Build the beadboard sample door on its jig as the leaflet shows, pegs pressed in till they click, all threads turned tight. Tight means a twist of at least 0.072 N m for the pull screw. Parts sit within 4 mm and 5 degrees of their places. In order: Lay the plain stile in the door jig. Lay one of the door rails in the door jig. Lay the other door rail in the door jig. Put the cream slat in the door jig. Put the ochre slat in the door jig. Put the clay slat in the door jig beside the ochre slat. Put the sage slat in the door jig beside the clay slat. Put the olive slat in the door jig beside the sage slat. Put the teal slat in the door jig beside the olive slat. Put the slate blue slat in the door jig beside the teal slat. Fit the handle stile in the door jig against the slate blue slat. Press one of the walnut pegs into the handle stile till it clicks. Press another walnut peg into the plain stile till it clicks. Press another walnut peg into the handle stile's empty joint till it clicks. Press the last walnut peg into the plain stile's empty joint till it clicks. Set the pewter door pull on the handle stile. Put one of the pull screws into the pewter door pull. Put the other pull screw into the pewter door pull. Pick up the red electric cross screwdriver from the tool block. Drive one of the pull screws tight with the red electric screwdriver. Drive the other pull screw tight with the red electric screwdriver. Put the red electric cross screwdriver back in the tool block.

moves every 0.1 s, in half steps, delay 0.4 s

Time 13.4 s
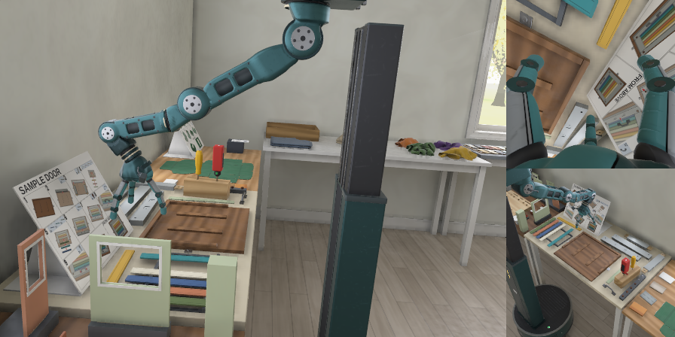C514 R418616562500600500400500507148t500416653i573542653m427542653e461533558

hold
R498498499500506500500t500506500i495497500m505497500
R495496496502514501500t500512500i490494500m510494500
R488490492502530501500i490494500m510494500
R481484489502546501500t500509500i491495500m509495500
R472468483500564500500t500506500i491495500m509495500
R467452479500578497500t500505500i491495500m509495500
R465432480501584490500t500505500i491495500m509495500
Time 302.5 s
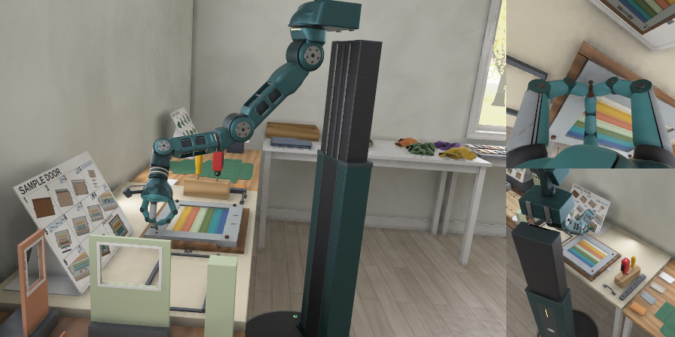C514 R432633570500600501503499600009t500487635i511506635m489506635e491556612

R500512500i496496497m504496497
R500510500i496496497m504496497
R500508500i496496497m504496497
R500506500i496496497m504496497
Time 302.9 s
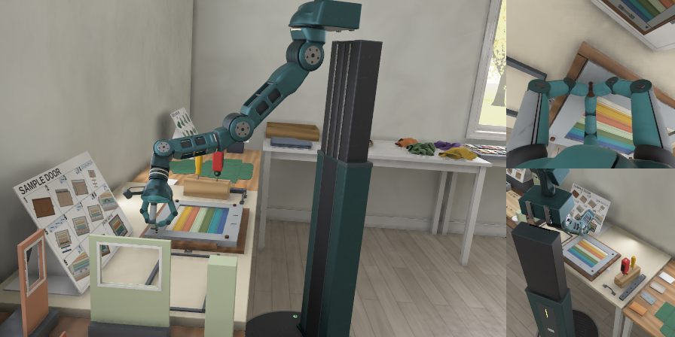C514 R432634570500600499503501600009t500487635i511506635m489506635e491556612

Ri496496497m504496497
Ri496496497m504496497
Ri496496497m504496497
Ri496496497m504496497
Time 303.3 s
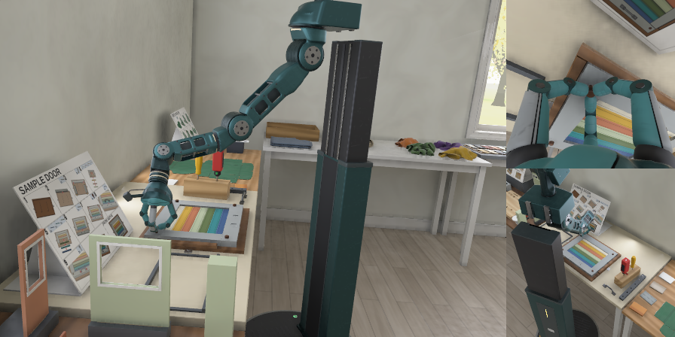C514 R432636569499600499503501600009t500487635i511506635m489506635e490555612

Rt500502499i497497498m503497498
Rt500501499i499499499m501499499
Rt500499500i501500500m499500500
Rt500499500i501501500m499501500
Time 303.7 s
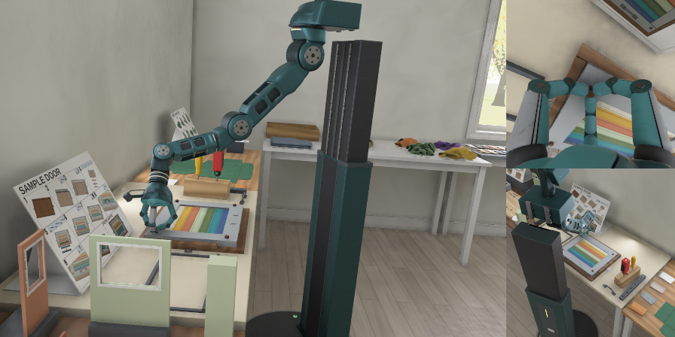C514 R432637570499600499503501600009t500487635i511506635m489506635e490555612

Rt500498500i502501500m498501500
Rt500497500i502501500m498501500
Rt500496500i503502500m497502500
R500500500
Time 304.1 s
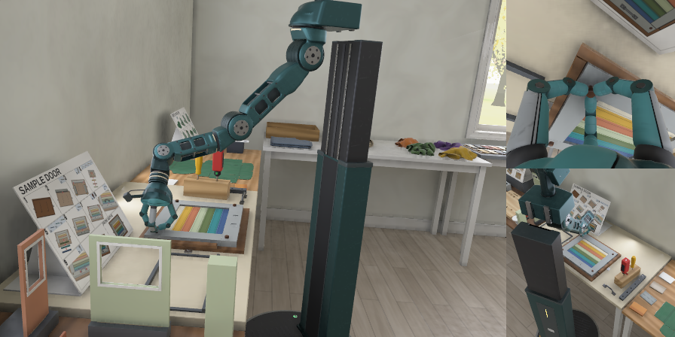C514 R432637570499600499503501600011t500486635i512507635m488507635e490555612

Rt500497501i502501501m497501501
Ri502501501
hold
R500492500
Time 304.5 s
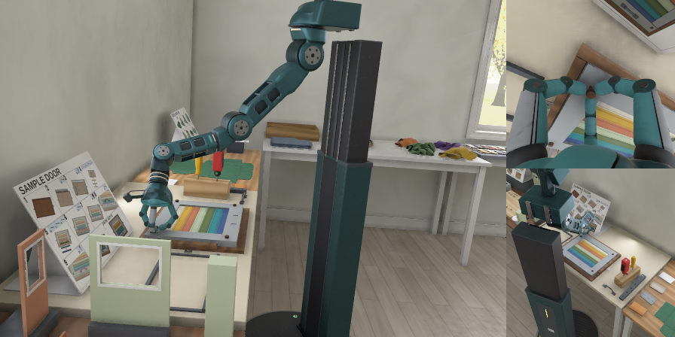C514 R432637570499600499503501600017t500483635i515508635m486508635e490555612

R500486500
R502482501501500498500
R502482501
R500488500
hold
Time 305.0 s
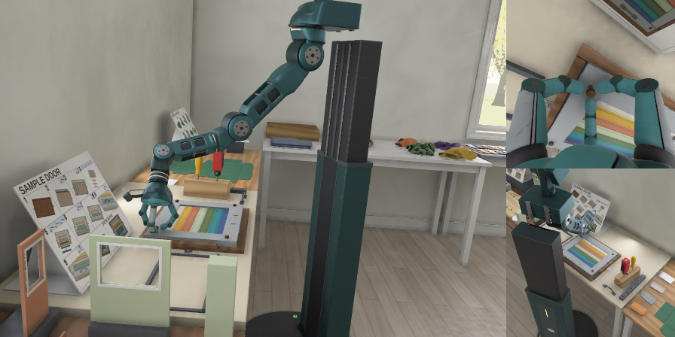C514 R432636570499600499503501600021t500481636i517510636m484509636e490555612

hold
Rt500503500i498499500m502499501
Rt500505500i496498500m503498501
Rt500505500m504498500
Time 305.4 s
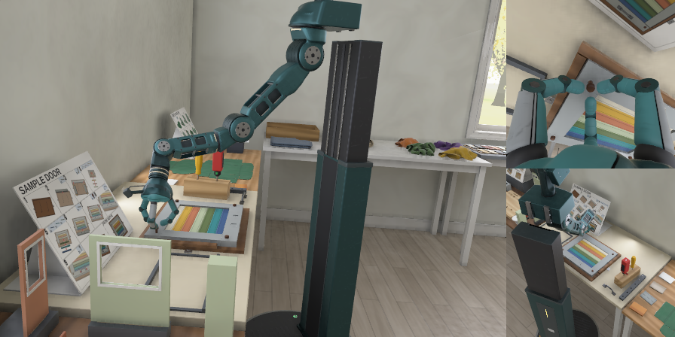C514 R432633570500600500503500600022t500481636i517510636m484509636e491557612

Rt500504500i496498500m504497500
Rt500504500i496498500m504497500
Rt500504500i496498500m504498500
Rt500504500i496498500m504497500
Rt500504500i496498500m504497500
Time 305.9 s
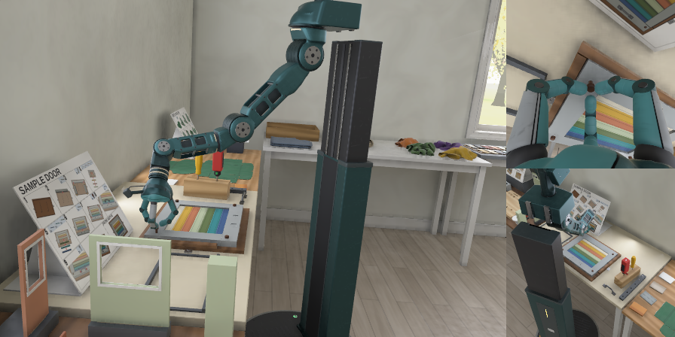C514 R432633570500600500503500600014t500485636i514508636m487508636e491556612

Rt500504500i496498500m504497500
Rt500504500i496498500m504498500
Rt500500499i499500500m501499499
Rt500503498i497498498m504498497
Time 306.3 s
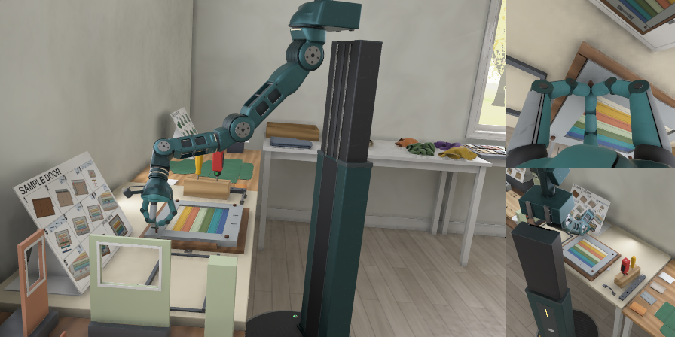C514 R432633570500600500503500600004t500490636i509505636m491505637e491556612

Ri496498497m505497497
hold
hold
Rm504498497
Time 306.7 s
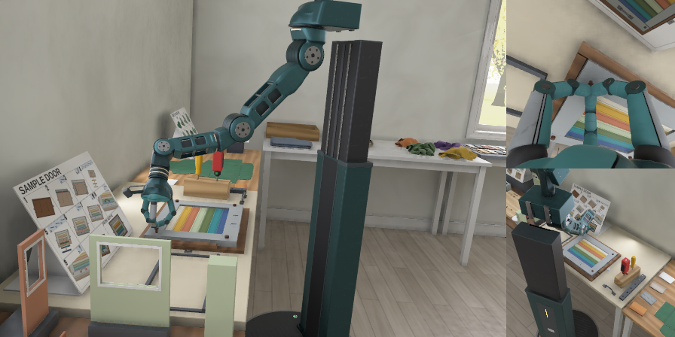C514 R432633570500600499503501600000t500492637i508504637m493504638e491556612

hold
R500502500
R500506500
R500510500
R500512500
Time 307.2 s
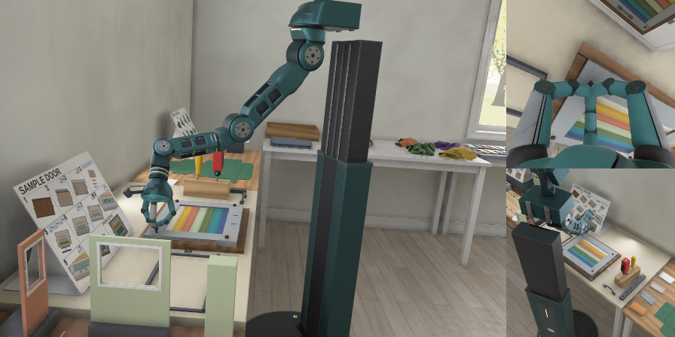C514 R432633570500600499503501600000t500492637i508504637m494504638e491556612

R500514500
R500518500
R498516499
R500520500502500501500t500502499m503498498
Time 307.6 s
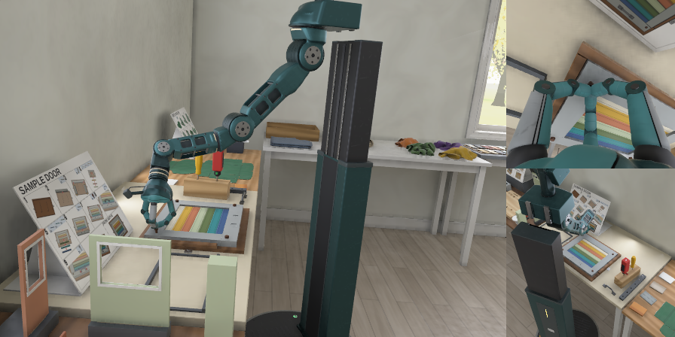C514 R432634570500600499503501600000t500492637i508504637m494504637e491556612

R500524500
R500524500
R500524500501500498500t500509495i488493491m512493491
Rt500515489i480489482m520489482
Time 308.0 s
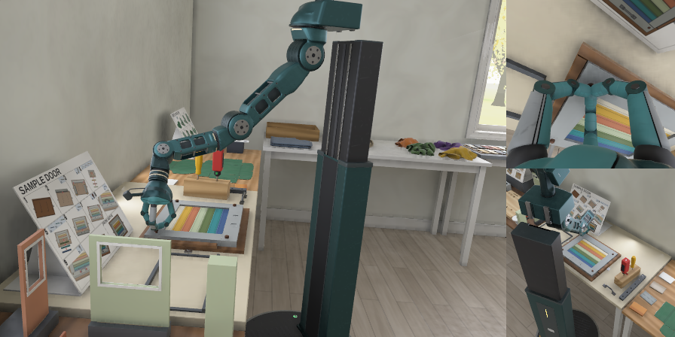C514 R432635569500600499503501600000t500492636i508504636m493504637e489555611

Rt500518486i477487477m523486477
Ri479488479
hold
Rt500515488i479488480m522487479
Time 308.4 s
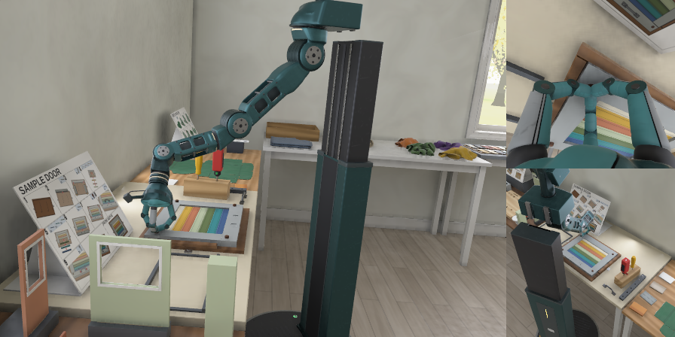C514 R432637570500600500503500600000t500493635i506504635m493504635e488553611

R497510500t500508493i487493488m514492487
R497506500t500493500i502501498m498501497
R498498499t500484503i512507501m488507501
R498490499t500484504i513508502m487507502
R502480501t500489502
R503478503
R503484503
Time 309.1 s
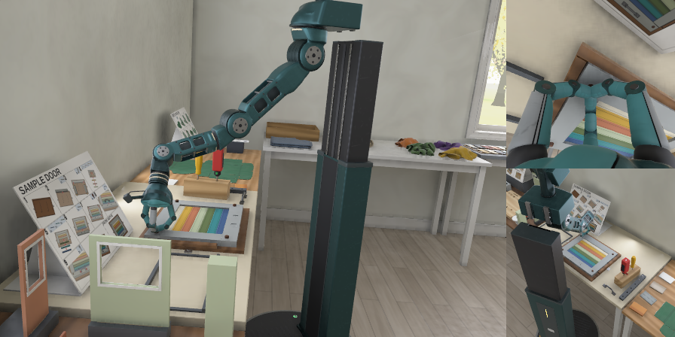C514 R432638570500600500503500600000t500493634i506504634m494504635e488553611

R500490500
hold
hold
hold
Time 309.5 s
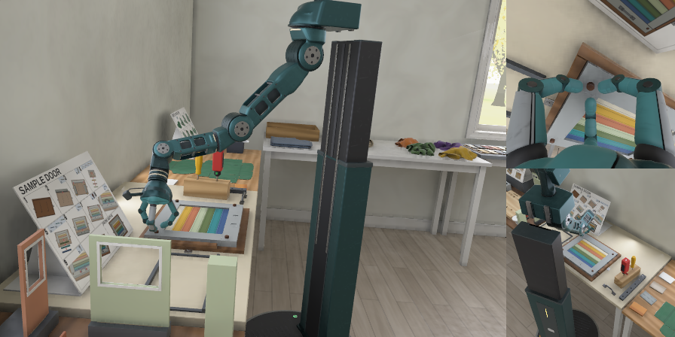C514 R432635570500600500503500600027t500478637i519511636m481511636e491556612

hold
B499500499
B494500489
B486500472
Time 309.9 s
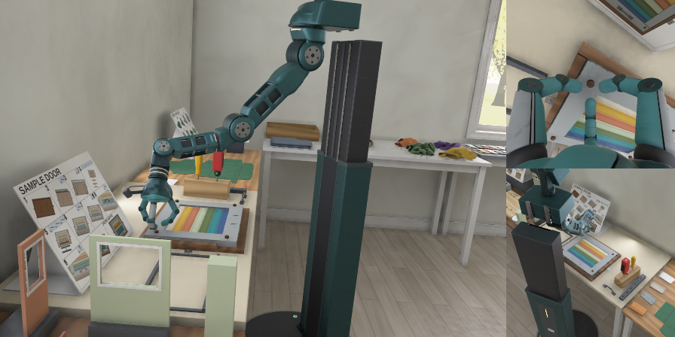C514 R432633570500600500503500600028t500477636i519511636m481511637e491556612

R500498503 B476501454
B469502441
B464502433
R503496503 B464502432
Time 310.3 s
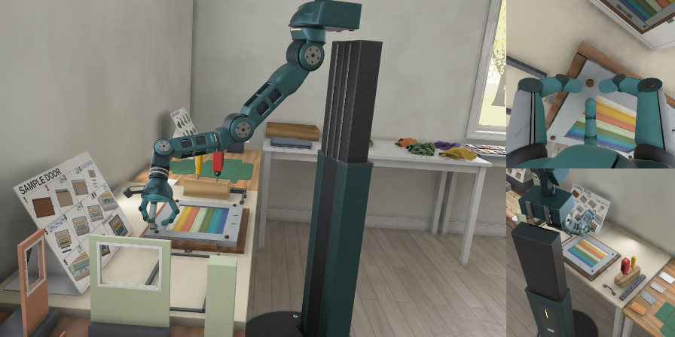C514 R432633571500600500504500600028t500477636i519511636m481511637e492556613

R500500500 B466502437
B472502446
B480501463
R497502497 B490500482
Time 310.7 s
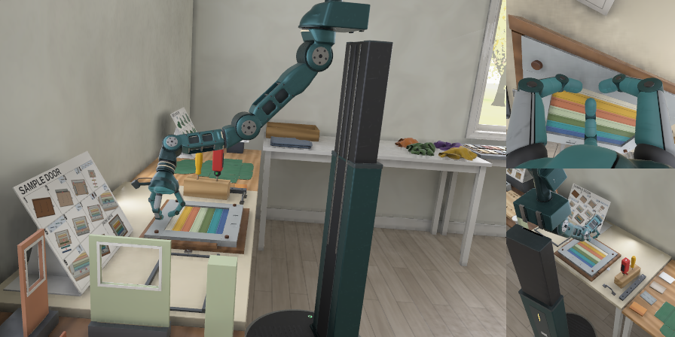C514 R434633596500600500520500598028t500477636i519511636m481511637e499556627

B494500490
R497504495 B488501480
R498502499 B476501460
B465502445
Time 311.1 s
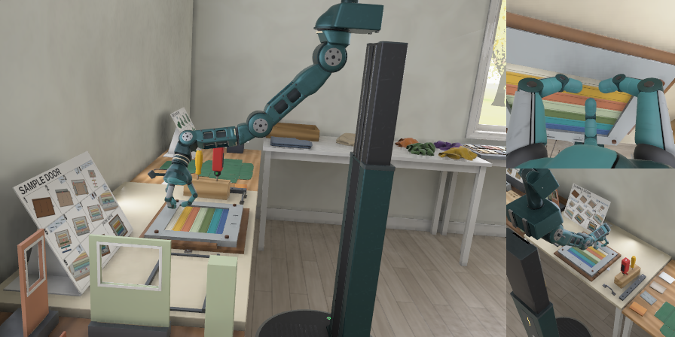C514 R441633620500600500535500594028t500477636i519511636m481511637e510556641

B460502437
R509494502 B459503435
B463502442
B472502456
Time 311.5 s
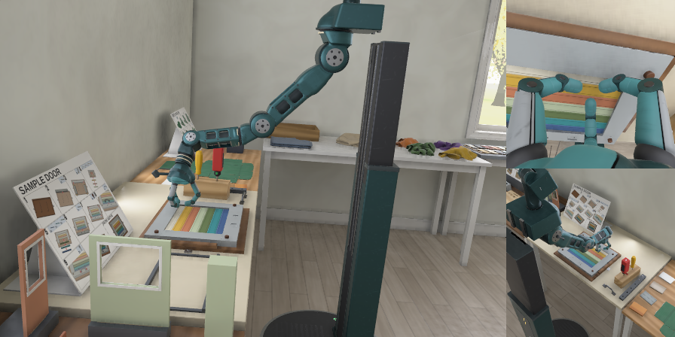C514 R443634628501600500541499591028t500477636i519511636m481511637e515556645

B483501474
hold
R496502499
hold
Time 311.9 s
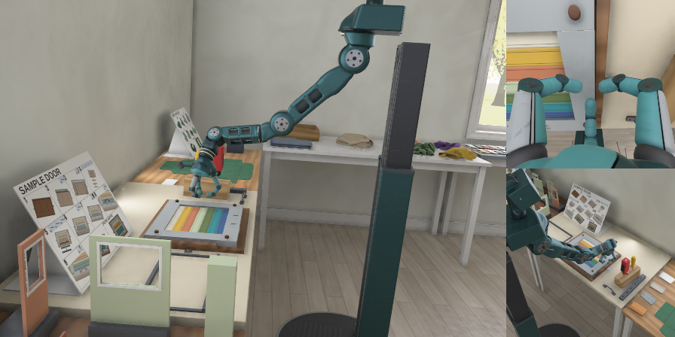C514 R461633654500600500557500582028t500477636i519511636m481511637e533556657

hold
hold
hold
hold
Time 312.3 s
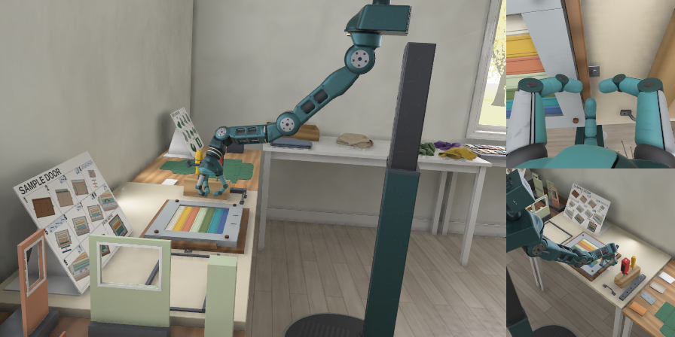C514 R465633658500600500560500580028t500477636i519511636m481511637e538556659

hold
hold
hold
R510498506500492500500
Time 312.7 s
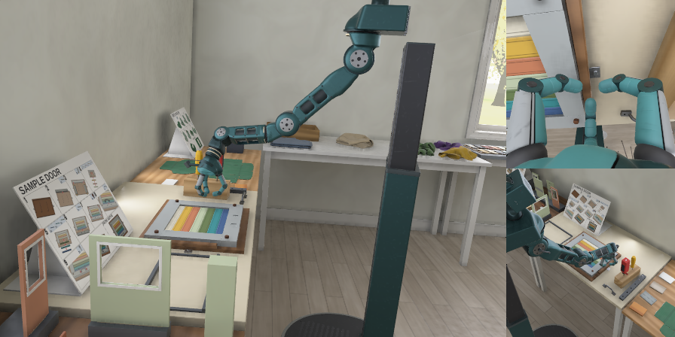C514 R465633658500600500560500580028t500477636i519511636m481511637e537556659

R525496514500482500500
R547494528502466501500
R565492541500452503500
R583488557500438506500
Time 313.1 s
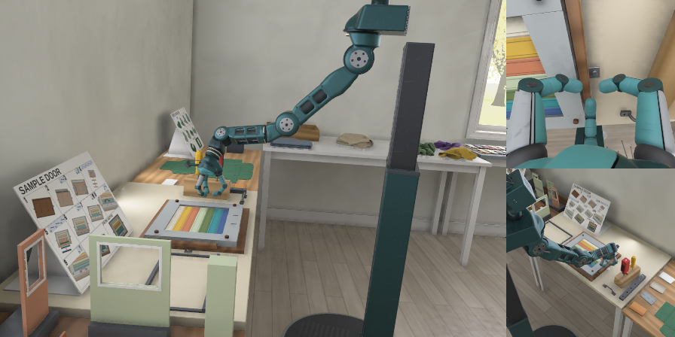C514 R465633659500600500561500580028t500477636i519511636m481511637e537556659

R594490566505428510500
R596498576510422516500
R586506581511424521500
R568516578513436525500
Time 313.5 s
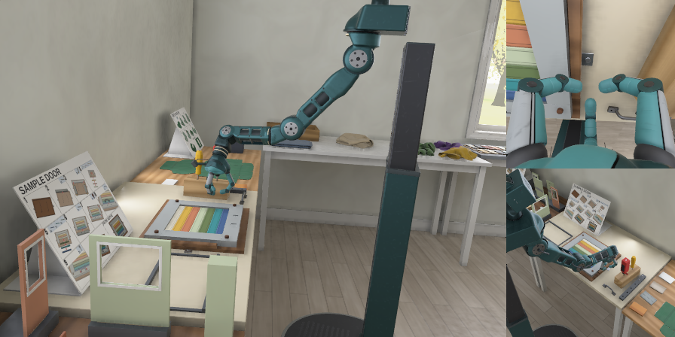C514 R474632664499600501541500591028t500477636i519511636m481511637e544561661

R550522568513448525500
R532522549511464521500
R516518533508478515500
R507510517505490507500
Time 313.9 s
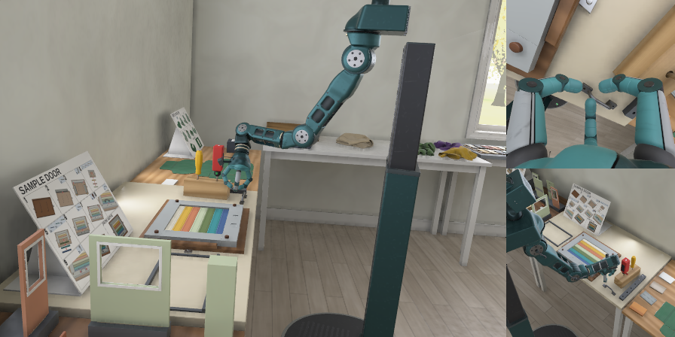C514 R492631678486599502490496599028t500477636i519511636m481511637e557568665

hold
R499500502
hold
R500502500
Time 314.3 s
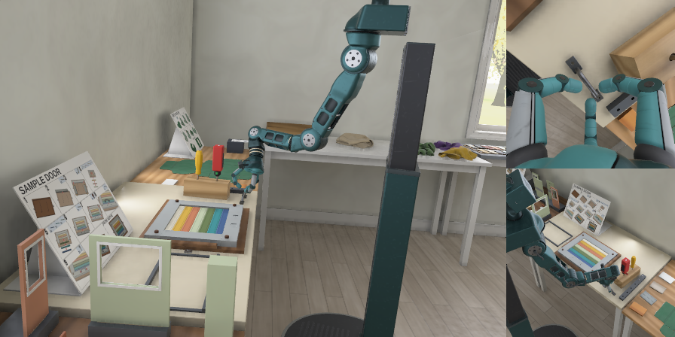C514 R499635689470595503464486592028t500477636i519511636m481511637e565571667

R500506500
R500510500500498500500
R500516500
R500522500500498500500
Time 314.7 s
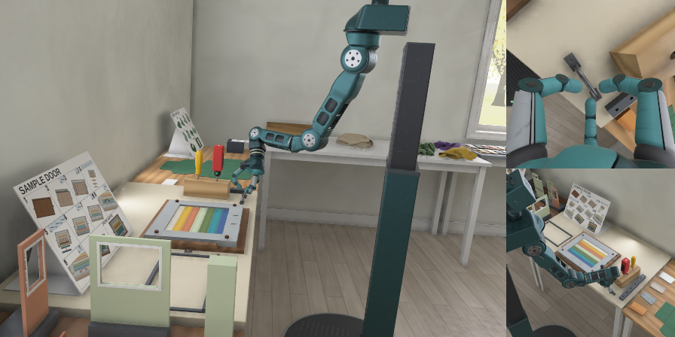C514 R499635690469595504463485592028t500477636i519511636m481511637e565571667

R500522500
R499518502
R500514500
R500510500
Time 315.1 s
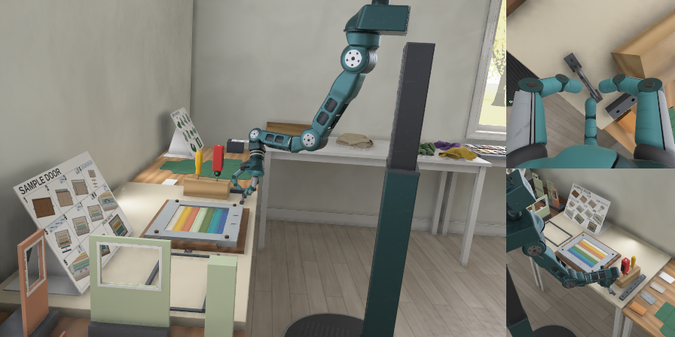C514 R499637690469595503462485591028t500477636i519511636m481511637e564571667

hold
hold
hold
Rt500506500i496498500m504497500
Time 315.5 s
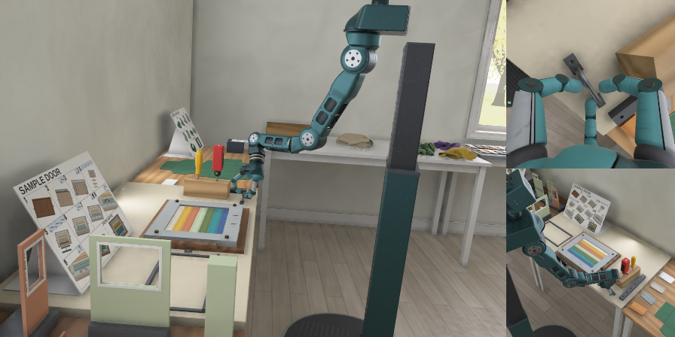C514 R499642690469595503462485591028t500477636i519511636m481511637e564570668

hold
Ri496498500m505497500
Rt500504500i496498500m504498500
Rt500500499i499499499m502499499
Rt500501499i497498499m503498498
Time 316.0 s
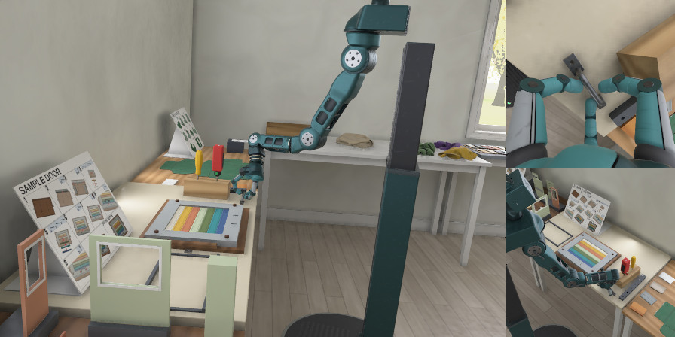C514 R499642690469595503462485591024t500480636i518510636m482510637e563570668

Rt500501499
hold
Ri498499499
Rm502499499
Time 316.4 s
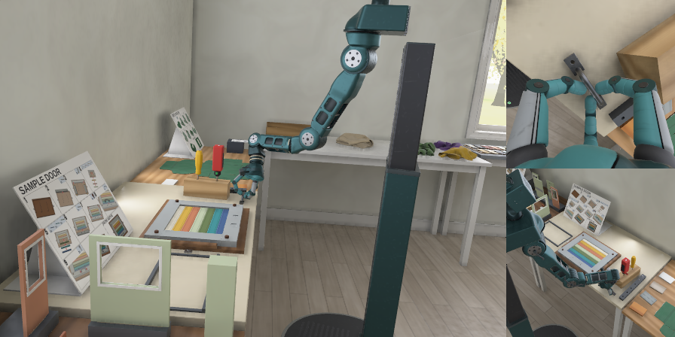C514 R499642690469595503462485591016t500484636i515508636m486508636e563570668

Rt500501500i498499499
R500498500i497498499m503499499
R500494500
R500488497t500501499i497498498
R498480496500500497500
R495470485500502494500
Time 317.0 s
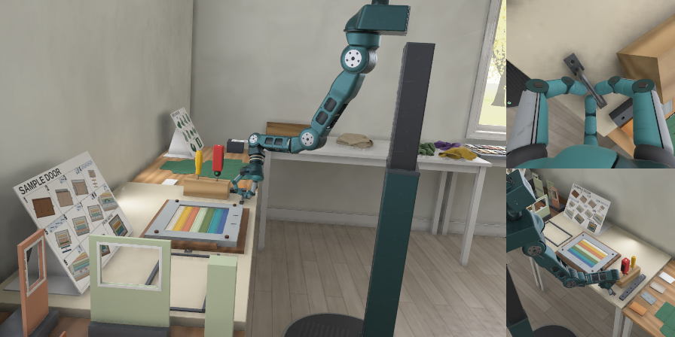C514 R499642690469595503462485591014t500485636i514508636m488507636e563570668

R488464468498506487500t500502499
R482466442496508480500i497498498m503498498
R473468418494510473500
R472472396495510472500
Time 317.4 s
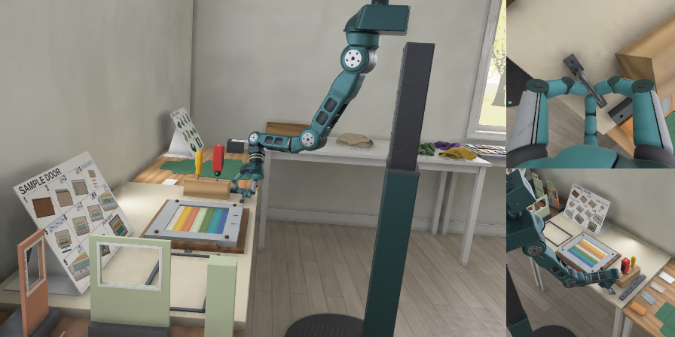C514 R499640690470595503462485591012t500485636i513508636m489507636e564571667

R472474383495508475500
R482480375496504480500m502499499
R492486373496498486500
R497492373498492493500m501499499
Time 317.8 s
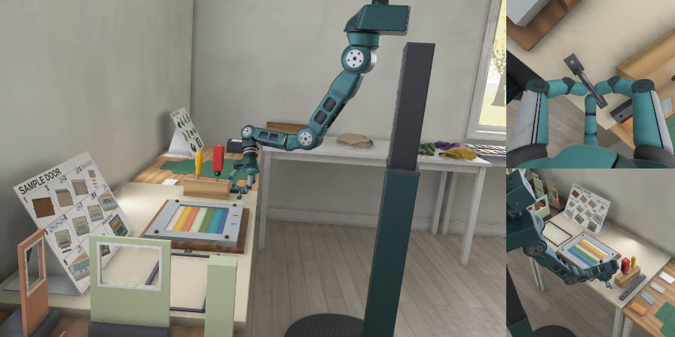C514 R496633679482598502465492593011t500486635i513508636m489506635e559569665

R500496372498488499500
R506502372500486503500
R507506373501486508500t500500499i497499498
R508508382499488513500t500500499
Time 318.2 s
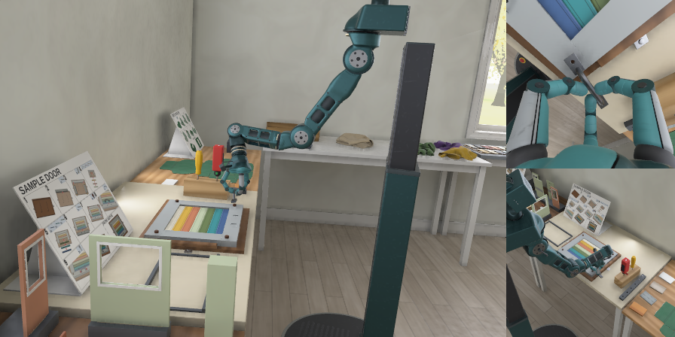C514 R492629653498600500467499595011t500486635i513508636m489506635e552567656

R507510395500488516500t500499500
R505508419498490514500t500501500i497498498
R505506446498494511500
R502504473499498507500i496498497m502499498
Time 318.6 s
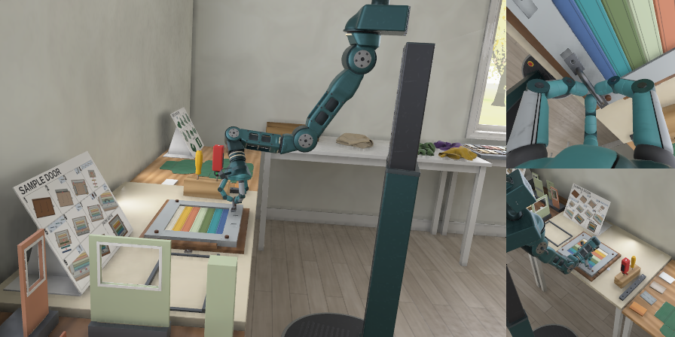C514 R492629627496600501459498591011t500486635i513508636m489506635e553568645

R501502490
Rm502499499
Ri497498498
R500498500
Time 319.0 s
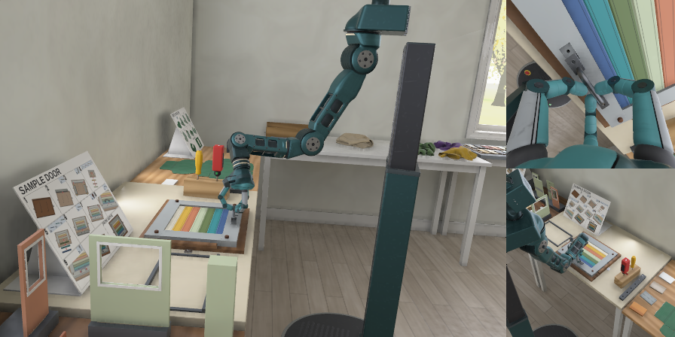C514 R493631609487599501453493588011t500486635i514508636m489506635e556570639

R500500500498500499500
R500502500498500496500
R500506500498500493500m501499499
R501508498498502490500
